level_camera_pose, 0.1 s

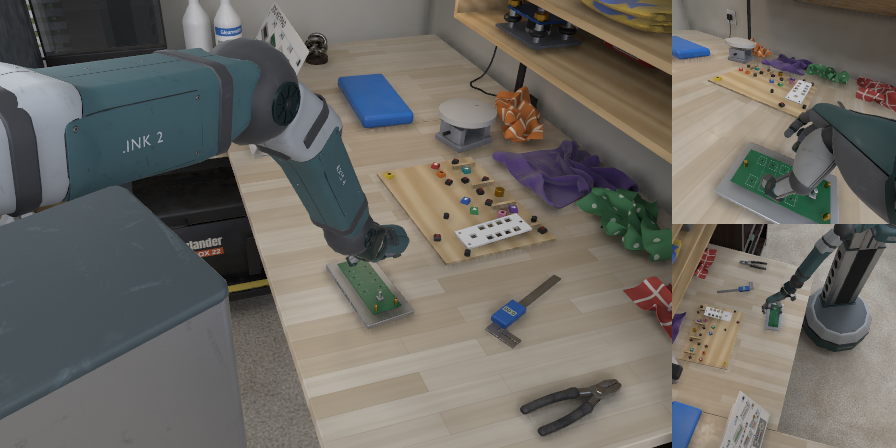R 80 696 847, -22 87 45, 91 2 41, 44, tips 14 6 121, 15 88 121, 6 43 74. Base. Camera 761, 1 59 81, 100 -2 0
R520674462478587545591502541044t500500500i500500500m500500500 B500500500

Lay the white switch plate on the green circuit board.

R520674462478587545591502540045t501499500
